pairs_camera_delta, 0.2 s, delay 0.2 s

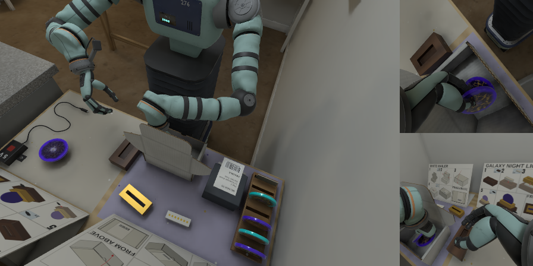R -273 -88 619, 64 50 59, -32 86 -39, 28, tips 12 19 104, 18 59 106, 3 60 105. L -92 58 714, 63 63 46, 75 -35 -56, 4, tips 12 -30 104, 21 -45 106, 3 -48 105. Base. Camera 704, 10 -54 -84

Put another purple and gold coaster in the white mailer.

R: position x=+0 y=+0 z=+0 rotation rx=+0.0 ry=+0.0 rz=+0.0 grip=+1 thumb thumb_x=+0 thumb_y=+0 thumb_z=+0 index index_x=+0 index_y=+0 index_z=+0 middle middle_x=+0 middle_y=+0 middle_z=+0 | L: position x=-5 y=+3 z=+3 grip=+1 thumb thumb_x=+0 thumb_y=+1 thumb_z=+0 index index_x=+0 index_y=-1 index_z=+0 middle middle_x=+0 middle_y=-1 middle_z=+0 | base forward=+0 left=+0 turn_left=+0.0
